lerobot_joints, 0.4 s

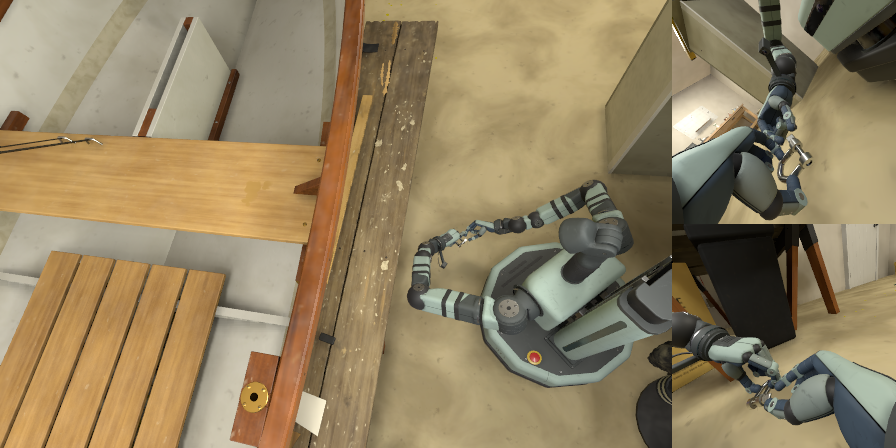R joints 47 42 81 108 -18 19 -54, 432 24 138, 0 90 -44, 100 -1 -1, 6, tips 12 26 105, 13 52 106, 5 38 60, -8 34 55. L joints 74 41 67 86 9 -33 -126, 457 60 112, 1 -42 -91, 1 91 -42, 14, tips 14 -21 91, 15 -56 91, 6 -37 53, -9 -36 46. Torso joints 53. Camera 6 592 1917, 43 -8 -90, -56 -81 -19
{"right_j1.pos": 46.9, "right_j2.pos": 42.4, "right_j3.pos": 81.4, "right_j4.pos": 108.0, "right_j5.pos": -18.5, "right_j6.pos": 18.5, "right_j7.pos": -53.7, "right_grip.pos": 7, "right_thumb_x.pos": 12.3, "right_thumb_y.pos": 26.4, "right_thumb_z.pos": 105.0, "right_index_x.pos": 13.0, "right_index_y.pos": 52.2, "right_index_z.pos": 105.5, "right_middle_x.pos": 5.5, "right_middle_y.pos": 37.6, "right_middle_z.pos": 60.0, "right_ring_x.pos": -8.5, "right_ring_y.pos": 33.5, "right_ring_z.pos": 54.9, "left_j1.pos": 74.2, "left_j2.pos": 41.0, "left_j3.pos": 67.2, "left_j4.pos": 85.7, "left_j5.pos": 8.9, "left_j6.pos": -32.7, "left_j7.pos": -125.5, "left_grip.pos": 17, "left_thumb_x.pos": 14.5, "left_thumb_y.pos": -20.7, "left_thumb_z.pos": 90.7, "left_index_x.pos": 14.9, "left_index_y.pos": -56.4, "left_index_z.pos": 91.3, "left_middle_x.pos": 5.6, "left_middle_y.pos": -37.3, "left_middle_z.pos": 52.9, "left_ring_x.pos": -8.8, "left_ring_y.pos": -35.9, "left_ring_z.pos": 46.5, "t1.pos": 53.3}

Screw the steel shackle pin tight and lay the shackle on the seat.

{"right_j1.pos": 46.9, "right_j2.pos": 35.4, "right_j3.pos": 74.9, "right_j4.pos": 84.4, "right_j5.pos": -36.4, "right_j6.pos": -25.7, "right_j7.pos": -88.9, "right_grip.pos": 7, "right_thumb_x.pos": 12.4, "right_thumb_y.pos": 26.6, "right_thumb_z.pos": 105.1, "right_index_x.pos": 12.9, "right_index_y.pos": 51.8, "right_index_z.pos": 105.5, "right_middle_x.pos": 5.4, "right_middle_y.pos": 37.5, "right_middle_z.pos": 60.6, "right_ring_x.pos": -8.5, "right_ring_y.pos": 33.6, "right_ring_z.pos": 55.6, "left_j1.pos": 74.4, "left_j2.pos": 41.2, "left_j3.pos": 67.3, "left_j4.pos": 86.0, "left_j5.pos": 9.0, "left_j6.pos": -32.7, "left_j7.pos": -125.4, "left_grip.pos": 0, "left_thumb_x.pos": 15.0, "left_thumb_y.pos": -30.8, "left_thumb_z.pos": 85.9, "left_index_x.pos": 16.6, "left_index_y.pos": -45.1, "left_index_z.pos": 85.8, "left_middle_x.pos": 5.6, "left_middle_y.pos": -37.4, "left_middle_z.pos": 52.9, "left_ring_x.pos": -8.8, "left_ring_y.pos": -36.0, "left_ring_z.pos": 46.4, "t1.pos": 51.7}
